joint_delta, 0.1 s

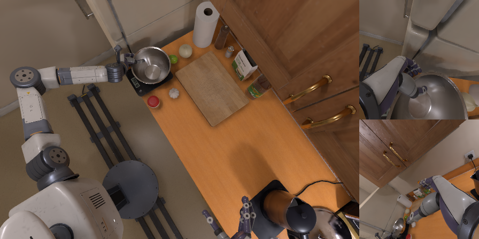R joints 49 63 -10 130 -104 55 -78, 484 -176 1402, 26 94 -21, 96 -26 4, 96, tips 15 -12 123, 21 106 124, 4 106 125, -13 107 122, -28 104 102. L joints 24 80 -43 103 33 -58 172, 548 550 989, 82 -9 -57, 23 -85 47, 43, tips 15 -16 124, 21 -75 126, 4 -75 125, -13 -76 121, -28 -77 109. Torso joints 792. Camera 438 15 2018, 11 14 -98, 85 -53 2

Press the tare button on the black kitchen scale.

R498501502501501499500500 L506533512521534494489499t500498501i500500500m500499500r499500500l500500500
